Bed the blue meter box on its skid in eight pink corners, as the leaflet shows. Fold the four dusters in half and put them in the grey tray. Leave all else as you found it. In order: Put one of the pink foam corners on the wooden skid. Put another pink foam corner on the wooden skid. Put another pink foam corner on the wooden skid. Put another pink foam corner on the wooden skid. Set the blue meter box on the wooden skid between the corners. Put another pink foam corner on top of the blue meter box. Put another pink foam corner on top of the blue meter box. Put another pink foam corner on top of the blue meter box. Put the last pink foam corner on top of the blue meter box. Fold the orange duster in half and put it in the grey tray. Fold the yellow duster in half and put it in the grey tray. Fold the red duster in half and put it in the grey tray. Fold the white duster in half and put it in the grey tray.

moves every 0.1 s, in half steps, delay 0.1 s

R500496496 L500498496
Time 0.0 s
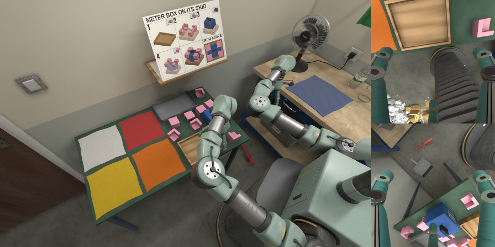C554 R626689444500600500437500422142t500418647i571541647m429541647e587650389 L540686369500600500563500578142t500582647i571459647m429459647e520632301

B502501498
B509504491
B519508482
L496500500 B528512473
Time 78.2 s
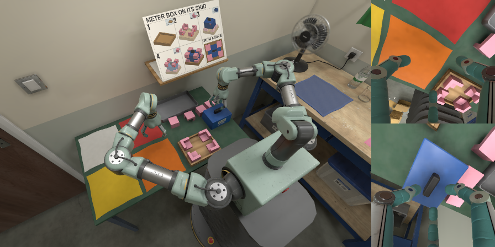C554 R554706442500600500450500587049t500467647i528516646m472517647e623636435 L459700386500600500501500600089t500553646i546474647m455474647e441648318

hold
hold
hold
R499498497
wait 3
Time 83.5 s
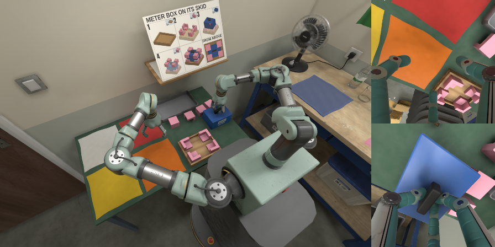C554 R553718442500600500450500586009t500479645i502506645m492506642e623643436 L459700386500600500501500600089t500553646i546474647m455474647e441648318

R503442495
R504428493
R504422493
R503426490i473476470
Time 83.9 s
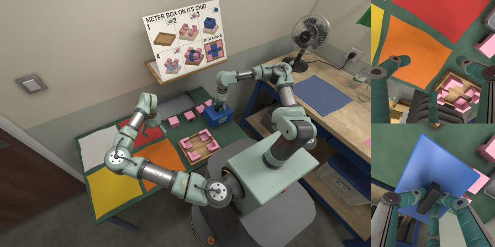C554 R554709441499600500450500586009t500479645i502506645m492506642e624637435 L459700386500600500501500600089t500553646i546474647m455474647e441648318

R495438482
R489452472
R480470459
R474484449i474475471
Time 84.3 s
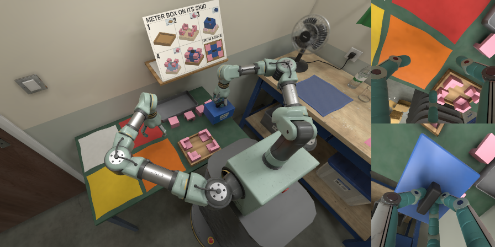C554 R553699438499600500450500586009t500479645i502506645m492506642e622631433 L459700386500600500501500600089t500553646i546474647m455474647e441648318

R468492442
R466494441
R466494441
R467494439
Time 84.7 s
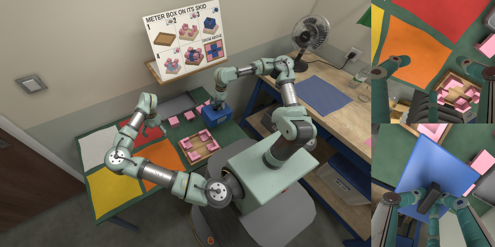C554 R547699428500600500450500586009t500479645i502506645m492506642e616628432 L459700386500600500501500600089t500553646i546474647m455474647e441648318

R467494439
R467496439
R467496439
R467494439
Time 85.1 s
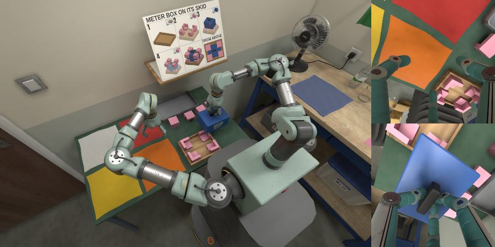C554 R540699418500600500450500586009t500479645i502506645m492506642e607625430 L459700386500600500501500600089t500553646i546474647m455474647e441648318

R466494441i475474471
R468494442e448498488
R469496440
R469494440500502500500
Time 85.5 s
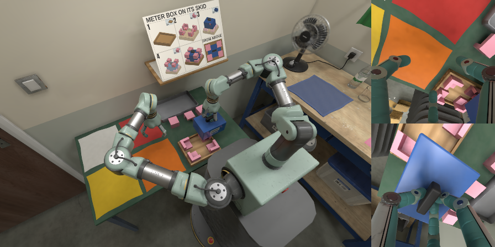C554 R534699407500600500450500586009t500478645i502506645m493506642e598624428 L459700386501600500501500600089t500553646i546474647m455474647e441648318

R469496440
R466494441
R467494439t499531481i475474472
R468494442
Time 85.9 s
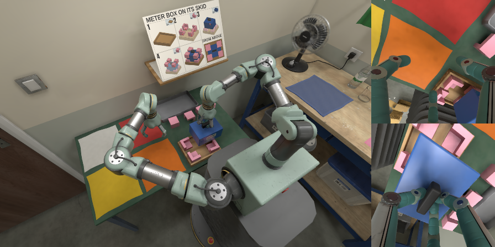C554 R527699397500600500450500587009t500478645i502506645m493506642e589621423 L459700386501600500501500600089t500553646i546474647m455474647e441648318

R472496444
R475498452
R482504464
R491510478
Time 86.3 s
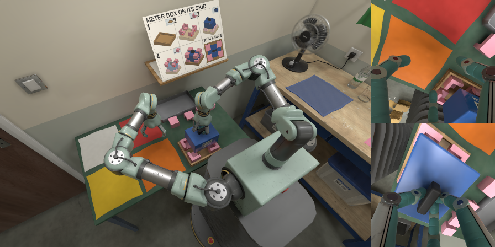C554 R522699387500600500450500587009t500479645i502506645m493506642e581620419 L459700386501600500501500600089t500553646i546474647m455474647e441648318

R498512490
R504508497
R504502500t499531481i476473472
hold
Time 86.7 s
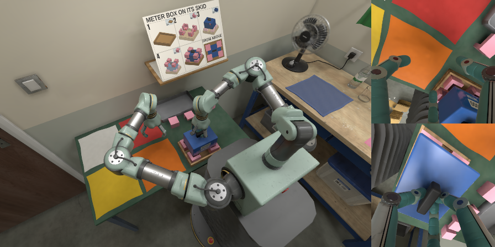C554 R521702385500600500450500587009t500479645i502506645m493506642e579622418 L459700386501600500501500600089t500553646i546474647m455474647e441648318

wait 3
R503494499
Rt499531480i477473473
hold
R504494500
hold
